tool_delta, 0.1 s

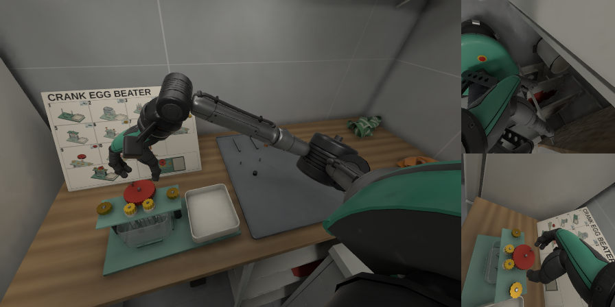R -193 315 295, -3 100 4, -98 -4 18, 56, tips 15 11 124, 24 81 125, 7 82 125, -10 40 66, -21 39 60. L -325 660 -16, 55 -18 81, -6 -98 -18, 96, tips 15 12 123, 21 -106 124, 4 -106 125, -13 -107 122, -28 -104 102. Base. Head -34 36. Camera 1353, 3 64 77, 100 -5 0

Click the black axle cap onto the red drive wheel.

R467462514501501488481t500510500i500489500m500488500r500500500l500500500 L500500500500500500500 B500500500
